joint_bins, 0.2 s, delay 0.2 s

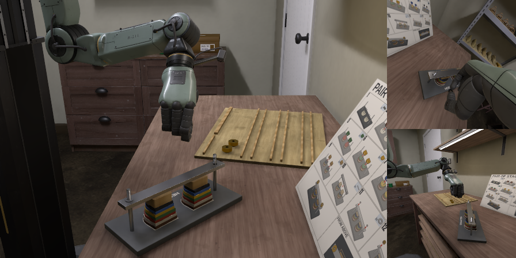R joints 5 -1 104 -36 -92 71, 488 -148 123, 0 0 -100, 17 -99 0, 1, tips 22 40 129, 24 68 131, 8 52 86, -13 48 77. Torso joints 826. Base. Camera 737 -925 452, -27 90 -35, 96 28 -2

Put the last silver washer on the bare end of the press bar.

133 140 113 129 134 126 0 128 128 128 128 128 128 128 128 128 128 128 128 128 128 128 128
